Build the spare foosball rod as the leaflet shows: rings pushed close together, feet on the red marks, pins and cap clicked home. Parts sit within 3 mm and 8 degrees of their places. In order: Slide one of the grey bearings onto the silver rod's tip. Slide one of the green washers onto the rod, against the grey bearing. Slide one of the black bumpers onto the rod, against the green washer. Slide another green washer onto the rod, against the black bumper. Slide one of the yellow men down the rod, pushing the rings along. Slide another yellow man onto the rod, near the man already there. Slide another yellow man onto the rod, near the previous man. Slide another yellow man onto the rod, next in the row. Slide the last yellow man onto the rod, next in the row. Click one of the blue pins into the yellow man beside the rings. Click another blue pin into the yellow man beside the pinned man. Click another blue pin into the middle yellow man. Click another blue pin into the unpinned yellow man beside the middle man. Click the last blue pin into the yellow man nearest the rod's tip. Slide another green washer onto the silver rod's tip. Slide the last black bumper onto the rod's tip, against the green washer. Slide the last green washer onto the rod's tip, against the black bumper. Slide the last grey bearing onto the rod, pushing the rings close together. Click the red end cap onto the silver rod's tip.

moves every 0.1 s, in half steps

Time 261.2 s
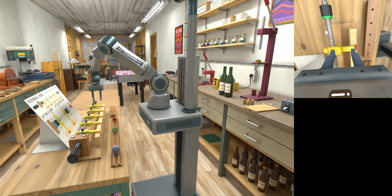C514 R398583571500600500598500519045e442480509

R551502408e543456439
R551502410e546460442
R551502410500498500500e548462444
R551502408
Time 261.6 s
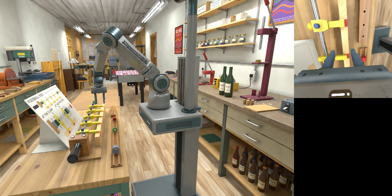C514 R410584552500600500598500520045e452471497

R551502408
R551502410
R551502410
R551502408
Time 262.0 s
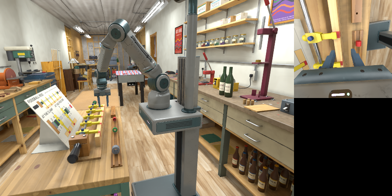C514 R421584532500600500598500520045e464463487

R551502408
R551502410
R551502410e562482464
R551502408e562484464
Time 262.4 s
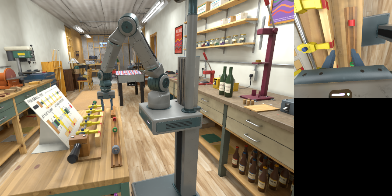C514 R432585512500600500598500520045e478458480

R551508408
R548516412
R544532423
R535546436
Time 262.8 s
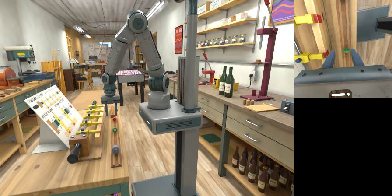C514 R443589493500600500598500520045e487457473

R522550460
R510544482
R505528495
hold
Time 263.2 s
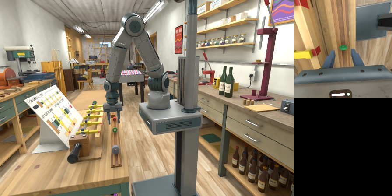C514 R446598487500600500598500520045e482461470

hold
hold
R498514500
R500530500
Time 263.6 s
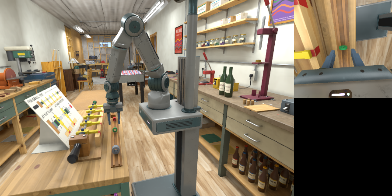C514 R446599487500600500598500520045e480461470

R500540500e460522496
R502540500e458524498
R500534498
R500526500
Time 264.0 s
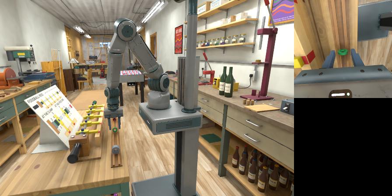C514 R446606487500600500598500520045e471466469

R500516500
hold
hold
R500498500500500500460
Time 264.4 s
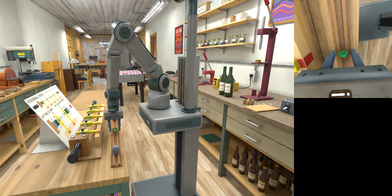C514 R446609487500600500598500520045e469468470

R500500500500500500460
R500500500500500500460
R500500500500500500490
R500496500500500500490
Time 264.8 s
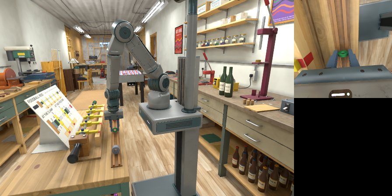C514 R446609487500600500598500520029e469468470

R500480502500500500490
R497462505
R493452527
R487452555
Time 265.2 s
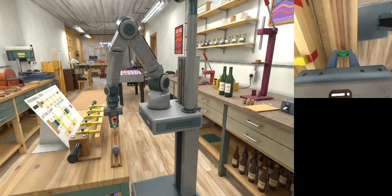C514 R446602489500600500598500520029e476463471

R480460580
R474470597
R471476602
R471478604
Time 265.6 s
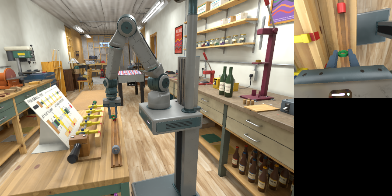C514 R440595509500600500598500520029e473460481

R471480606
R471480606e463508540
R471480604e464512538
R469480602e463514540
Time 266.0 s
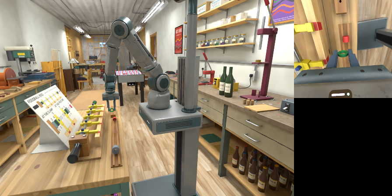C514 R434590532500600500598500520029e466461491

R465480603
R461480602
R456482599
R450482596
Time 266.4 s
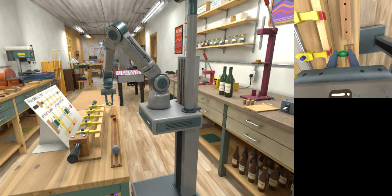C514 R427586551500600500598500520029e457465501

R445482593
R441482590e455538542
R438482587e454542544
R434482587e458544549
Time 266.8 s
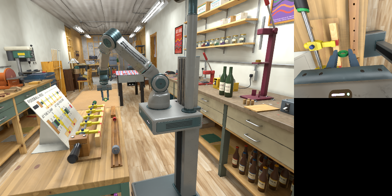C514 R414582571500600500598500520029e447474510

R434482587e462548556
R434482587
R434482587
R434484587
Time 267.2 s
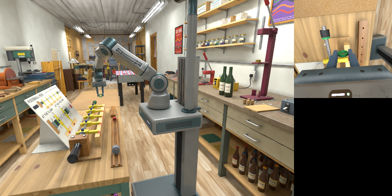C514 R398578593501600500598499520029e439485524

R432490584
R433500580
R445524562
R457548540
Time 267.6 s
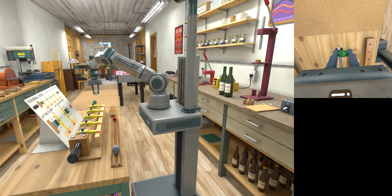C514 R384578610501600500598499520029e434500541

R473568515
R485576495
R495564485e484528489
R499544485
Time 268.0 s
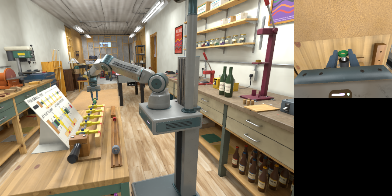C514 R380593610500600500598500520029e431510543

R502522492
hold
hold
hold
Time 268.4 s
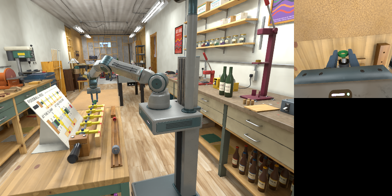C514 R380596609500600501598500520029e431511542

R501500494
R505500487
R504498480
R504498478
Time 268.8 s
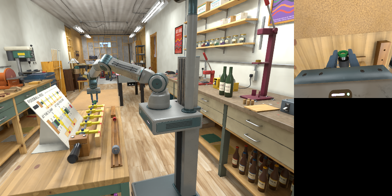C514 R381595606500600501598500520029e431509540

R505500476
R505500475
R504500482500500498500
R501500494
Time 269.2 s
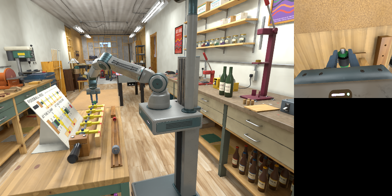C514 R381595602501600501598499520029e430506536

hold
hold
R502500500500500500513
hold
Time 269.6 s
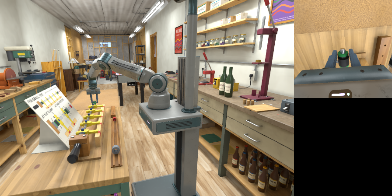C514 R382596602501600501598499520042e430506536

R500500500
hold
R500496498
R500476498
R504454493500500500512
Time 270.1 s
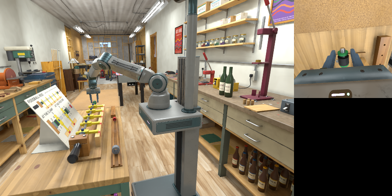C514 R382594602501600501598499520042e431505536

R512446472
R523450447
R532464423e517438428
R541478406e523436417
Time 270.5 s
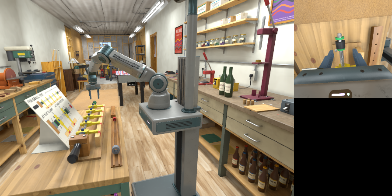C514 R385584594500600501598500520054e434493525

R545490399e527440416
R545498397e532446421
R545502397e535452425
R545500397498500500500e538456430
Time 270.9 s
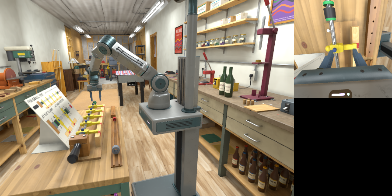C514 R396583569500600501598500520054e441480508

R545500399
R545500399
R543500398
R543500396
